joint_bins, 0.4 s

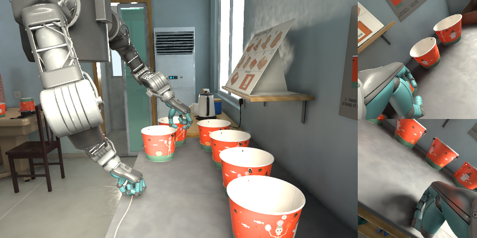R joints 32 32 -121 105 -23 -77 117, 193 -89 -5, 1 0 -100, 99 10 1, 0, tips 18 38 105, 19 55 107, 7 43 69, -10 40 61. L joints 13 52 -61 132 4 -68 58, 349 123 191, 0 0 -100, -96 29 0, 12, tips 17 -28 107, 17 -66 108, 6 -43 74, -10 -40 66. Torso joints 555. Base. Camera 439 -857 453, -9 97 -21, 100 9 -2

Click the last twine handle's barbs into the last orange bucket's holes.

129 129 128 130 128 127 127 1 128 128 128 128 128 128 128 128 124 128 129 125 128 128 128 128 128 128 128 31 128 128 128 128 128 128 128 128 128 128 128 128 128 128 128 128
